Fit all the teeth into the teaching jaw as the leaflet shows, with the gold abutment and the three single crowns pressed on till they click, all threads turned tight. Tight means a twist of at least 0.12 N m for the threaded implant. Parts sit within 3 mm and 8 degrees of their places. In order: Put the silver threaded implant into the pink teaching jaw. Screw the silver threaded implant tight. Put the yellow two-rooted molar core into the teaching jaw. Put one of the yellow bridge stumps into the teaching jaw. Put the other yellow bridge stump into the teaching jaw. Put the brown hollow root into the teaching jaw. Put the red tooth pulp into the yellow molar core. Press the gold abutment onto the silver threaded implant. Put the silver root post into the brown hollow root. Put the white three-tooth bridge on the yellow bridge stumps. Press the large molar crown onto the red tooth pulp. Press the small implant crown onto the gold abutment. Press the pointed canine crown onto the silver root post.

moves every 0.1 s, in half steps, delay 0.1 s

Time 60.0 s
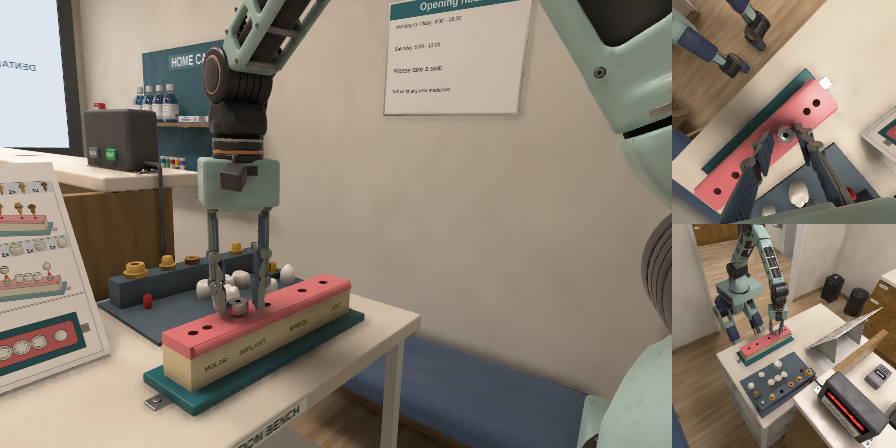C511 R471552386501600500415500448038e525441331

R500500500500388502500
R500500500500386502500
R500500500500386500500
R500500500500388500500
R500500500500388500500e508500511
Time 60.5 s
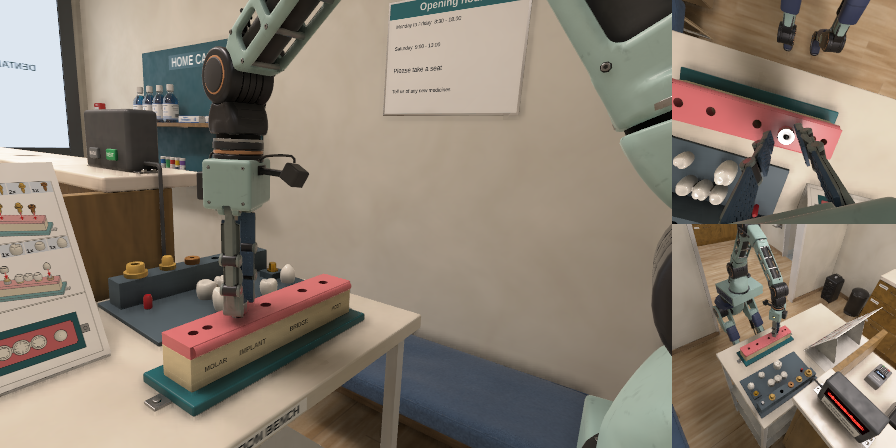C511 R471552386500600500502500400038e529440335

R500500500500386500500
R500500500500390500500
R500500500500390502500
R500500500498388502500
R500500500500386500500
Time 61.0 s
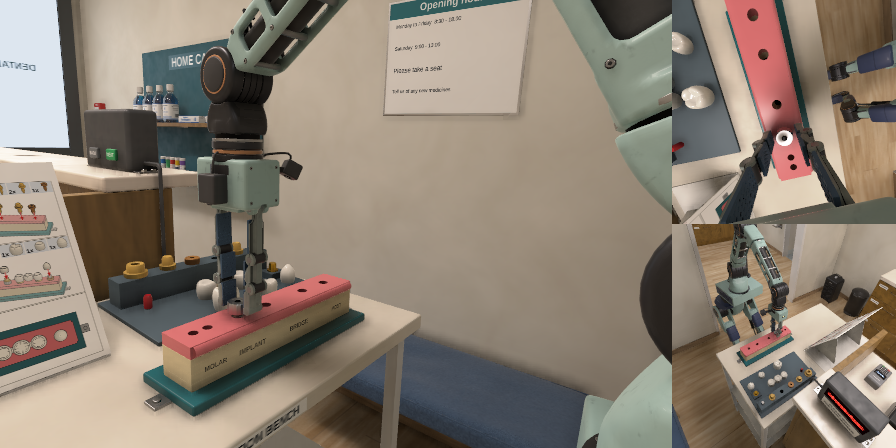C511 R471552386500600500592500462038e533441340

R500500500500390500500
R500500500500388502500
R500500500500388502500
R502500500500390500500
R500500500500424500500
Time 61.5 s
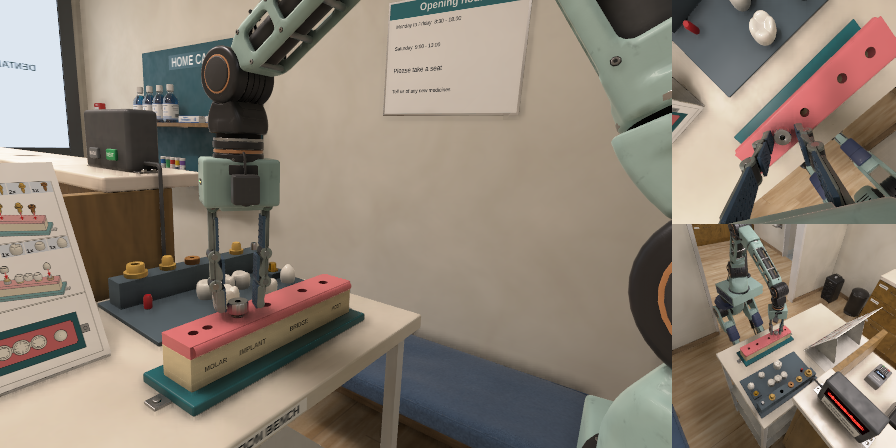C511 R471552386500600500580500560038e537441345

R500500500500470500500
R500500500
R500500500500500500462
hold
hold
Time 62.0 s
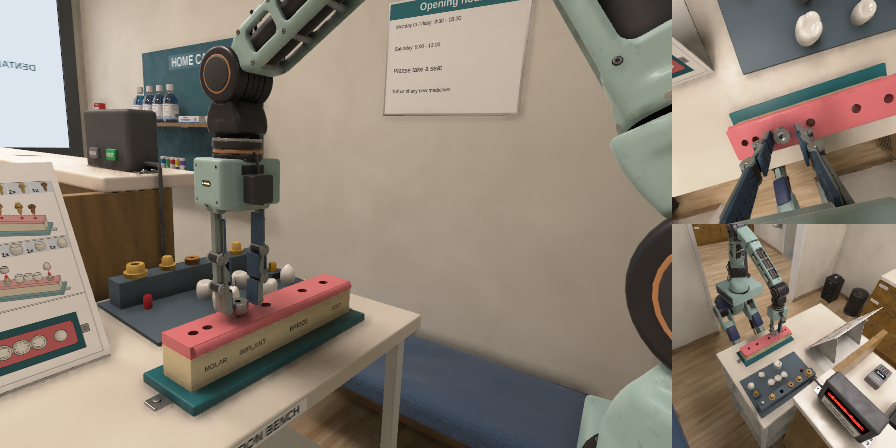C511 R471552387501600500563500577038e537441346

hold
hold
hold
hold
hold
R503500505500548500500
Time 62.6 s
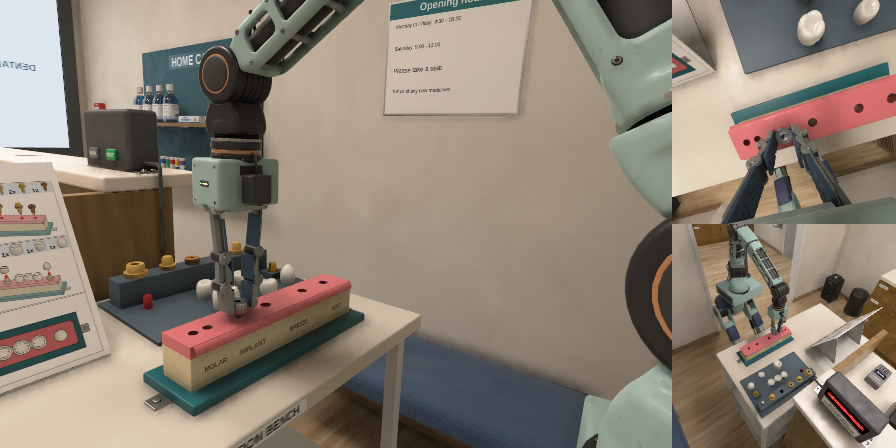C511 R471552386500600500563500578025e537442346

R503500505500594500500
R503500505500610498500
R503500505500616498500
R503500505500614498500
R503500505500614498500
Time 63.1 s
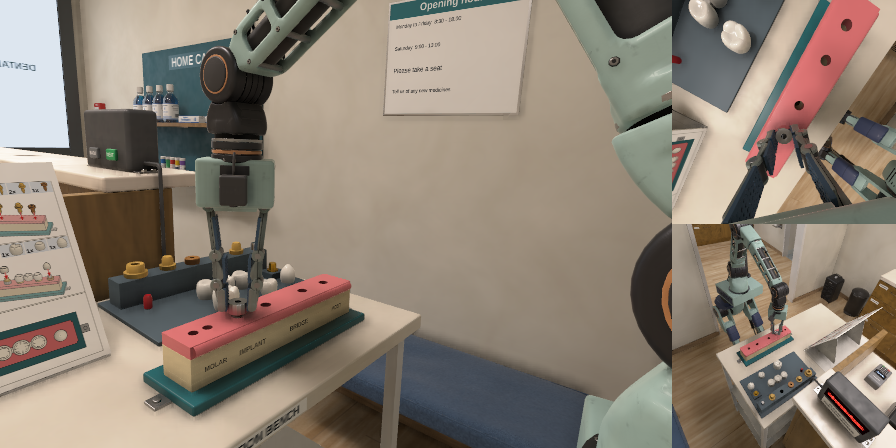C511 R471552386500600499600500492025e534441341

R503500505500614498500
R503500505500614498500
R503500505501616496500
R503500505501614496500
R503500505500614498500
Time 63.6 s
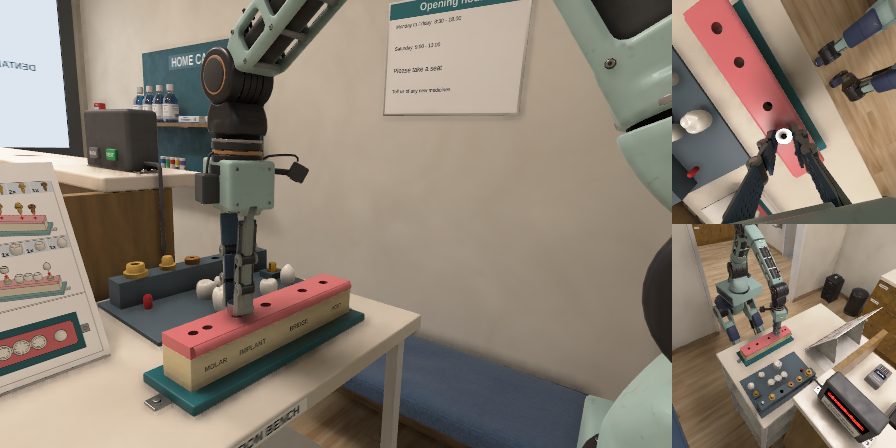C511 R471552386500600500553500415025e531440338

R503500505500616498500
R503500505500612498500
R503500505500614498500
R503500505500614498500e479504478
R503500505500614498500
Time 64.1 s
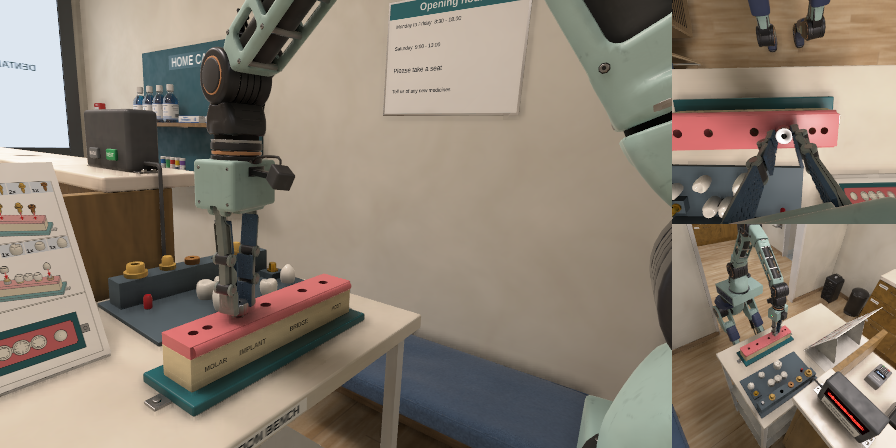C511 R470552386500600500453500412025e527441334

R503500505500614498500
R503500505500614498500
R503500505500614498500
R503500505502614498500
R503500505502616498500
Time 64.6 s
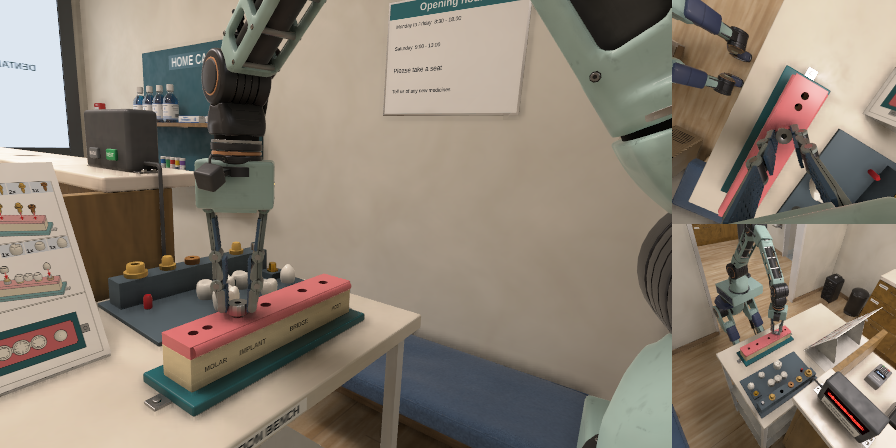C511 R470552386500600499400500496025e522442329

R503500505500614498500
R503498505500612498500
R503498505500616498500
R503498505502614498500
R503498505501616496500
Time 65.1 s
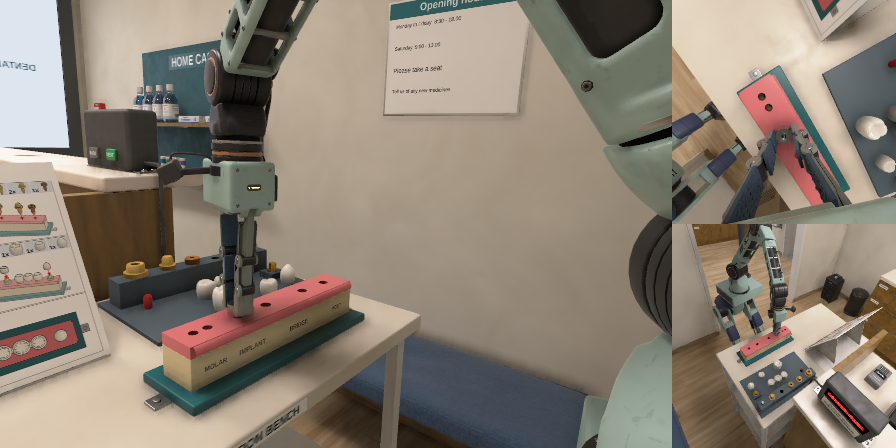C511 R470553386499600499456500590025e517443322

R503498505500616498500
R503498505502614498500
R503498505502614498500
R503498505500606498500
R503498505500566498500e477514480
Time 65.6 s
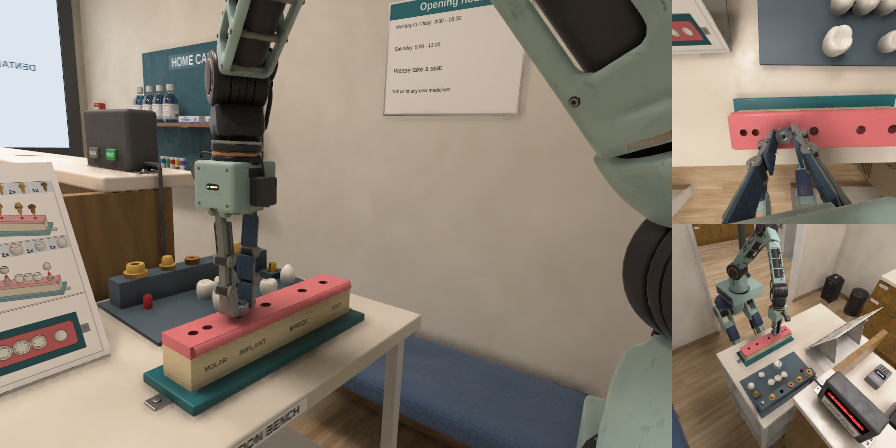C511 R470553385500600499546501589025e512446318

R503498505502528498500
hold
hold
R500500500500500500500
hold
hold
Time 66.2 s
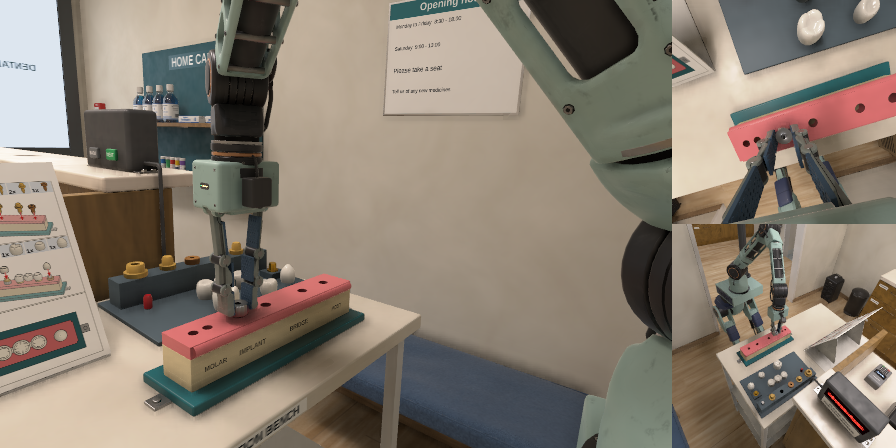C511 R470553385500600499563501577025e509448315

hold
R502500500500500500513
hold
hold
hold
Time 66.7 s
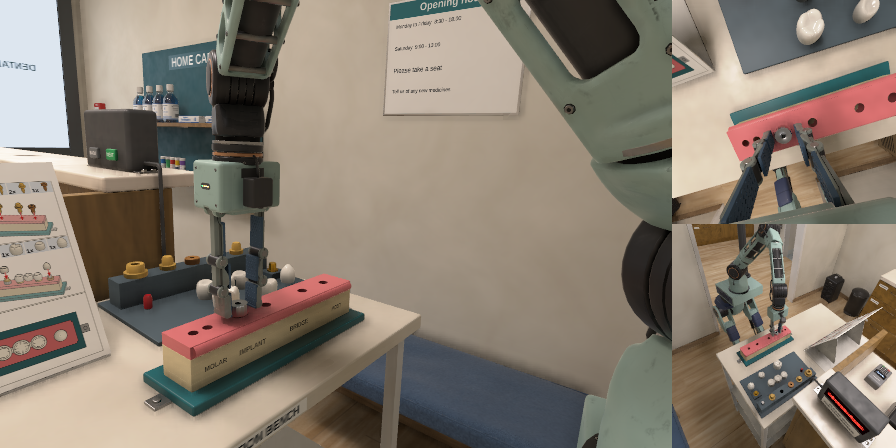C511 R471553385500600499563501577038e509448315

R498500500500498500500
R500498502500464498500
R503498505500418498500
R503498505500392500500
R502498500500390502500
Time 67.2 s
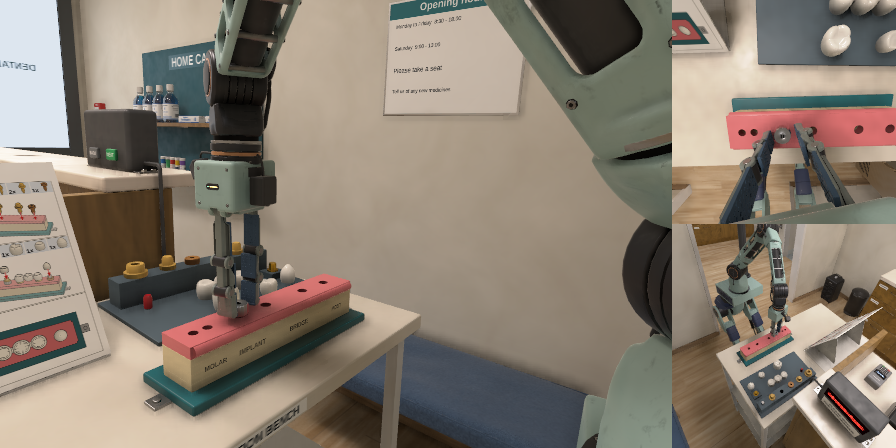C511 R471552386501600500528500596038e511447317

R500500500500390502500
R500500500500386500500
R500500500500388500500
R498498500500388500500
R500500500498390500500
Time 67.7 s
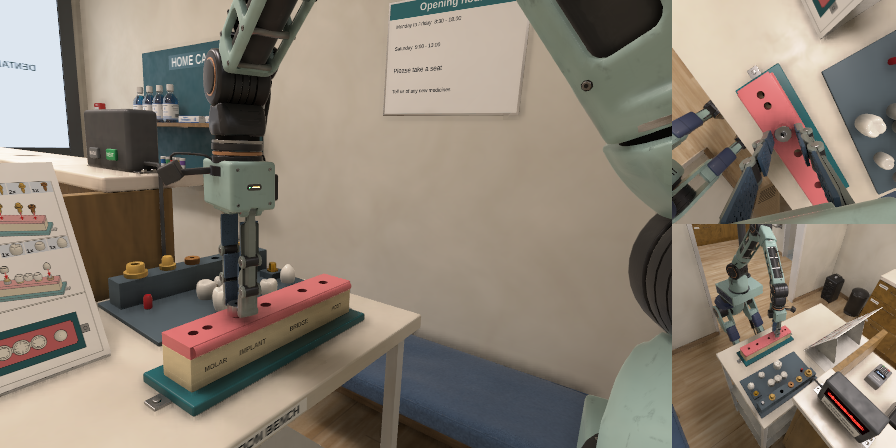C511 R471552386500600500431500573038e517443323

R500500500498388500500
R500500500500390502500
R500500500500388502500
R502498500500390500500
R500500500500386500500
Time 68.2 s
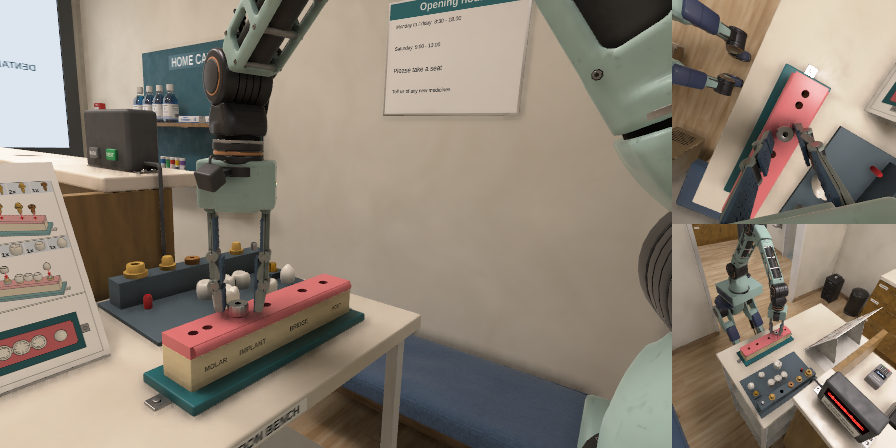C511 R471552386500600500406500467038e524441330

R500500500498388500500
R500500500498390500500
R500500500500390500500
R500500500500388502500
R500498500500386502500
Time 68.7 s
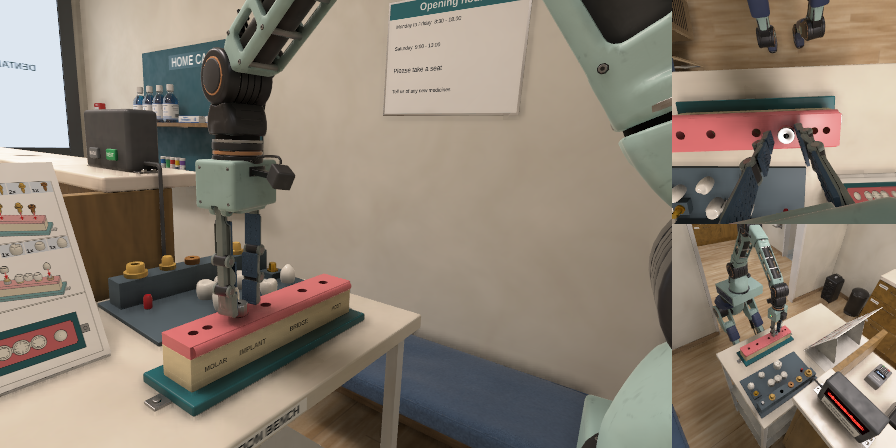C511 R471552386500600500482500402038e528441334

R500498500500388500500
R500500500500388500500e508500511
R500500500500390500500
R500500500500390500500
R500500500500388500500
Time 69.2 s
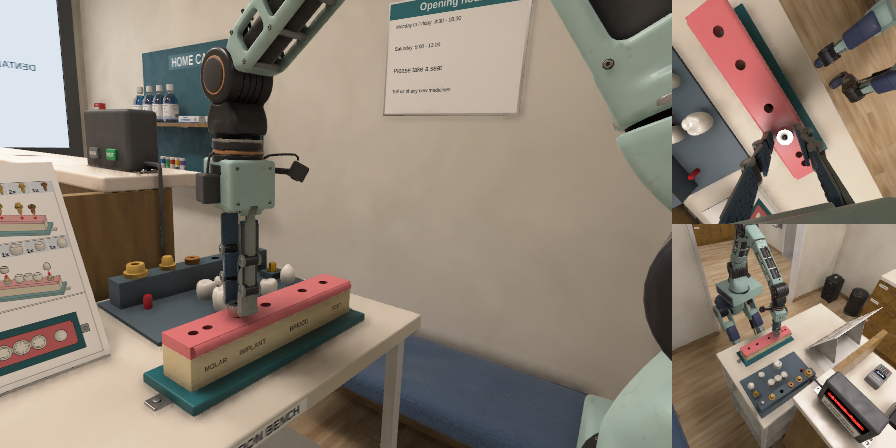C511 R471552386501600500576500435038e531440338

R500500500500388502500
R500500500500388502500
R502500500500390500500
R500500500500388500500
R500500500500388500500
